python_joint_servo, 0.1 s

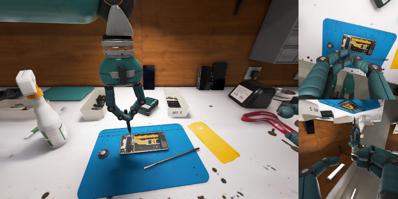R joints -15 49 3 120 -40 44 -5, 338 -223 932, 50 87 0, -87 50 -1, 33, tips 0 -26 130, 12 25 131, -12 24 131. L joints 82 39 -69 101 -102 90 2, 437 56 872, 0 0 -100, 26 -97 0, 0, tips 0 9 145, 12 -7 147, -12 2 144. Torso joints 470. Base. Head -1 29. Camera 199 -1 1047, 88 -1 -48, -1 -100 0
right.servo_j([-0.254, 0.862, 0.047, 2.088, -0.702, 0.766, -0.095])
right.gripper.move(0.033)
right.move_thumb(0.000, -0.026, 0.130)
right.move_index(0.012, 0.025, 0.131)
right.move_middle(-0.012, 0.024, 0.131)
left.servo_j([1.427, 0.686, -1.197, 1.759, -1.781, 1.570, 0.033])
left.gripper.move(0.000)
left.move_thumb(0.000, 0.009, 0.145)
left.move_index(0.012, -0.007, 0.147)
left.move_middle(-0.012, 0.002, 0.144)
torso.move(0.470)
base.move(0.000, 0.000, 0.000)
head.move(-0.010, 0.498)

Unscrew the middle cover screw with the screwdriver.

right.gripper.move(0.034)
right.move_middle(-0.012, 0.025, 0.131)
left.servo_j([1.450, 0.700, -1.227, 1.753, -1.760, 1.541, -0.459])
left.move_thumb(0.000, -0.004, 0.140)
left.move_index(0.012, 0.010, 0.139)
left.move_middle(-0.012, 0.006, 0.142)
head.move(-0.010, 0.495)
